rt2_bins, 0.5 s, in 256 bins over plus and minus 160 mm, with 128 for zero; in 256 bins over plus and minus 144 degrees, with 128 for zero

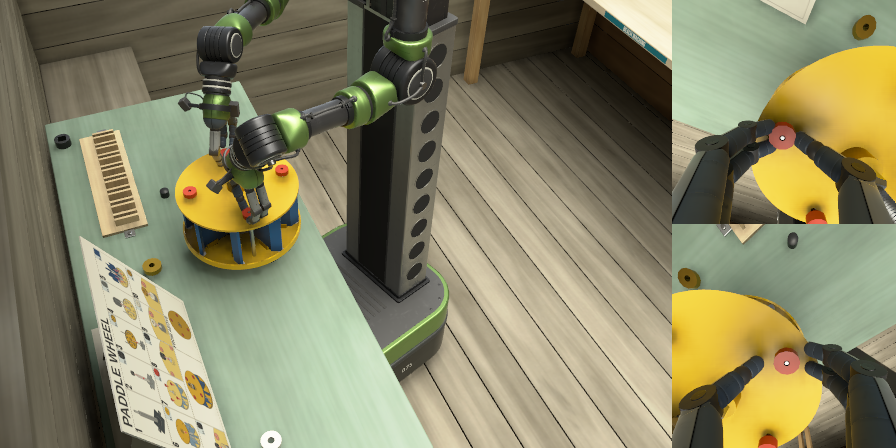R 367 -38 190, 0 0 -100, -75 -66 0, 43, tips 0 -31 145, 12 30 147, -12 30 147. L 430 148 187, 0 0 -100, 1 -100 0, 17, tips 0 18 144, 12 -18 145, -12 -14 145. Base. Camera 978 1082 1230, -45 -54 -71, -77 64 -1

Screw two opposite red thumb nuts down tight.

0 128 128 128 128 128 128 166 128 128 128 128 128 128 128 128 128 127 128 128 128 128 126 253 128 128 128 128 128 128 128 126 129 128 128 128
